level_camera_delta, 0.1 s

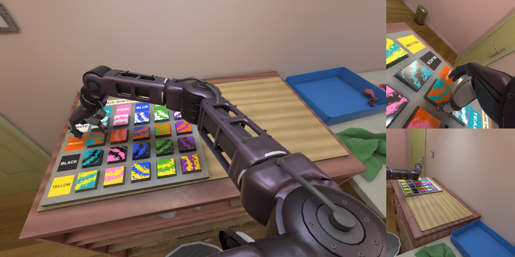R -329 429 347, 0 100 0, -98 0 -18, 61, tips 13 2 104, 20 76 105, 5 76 105, -8 34 55, -18 33 48. Base. Head -31 49. Camera 1377, 0 76 65, 100 0 0

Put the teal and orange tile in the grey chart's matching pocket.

R502495500500500500514t500489499i500511500m500512500l500500502 B500500500
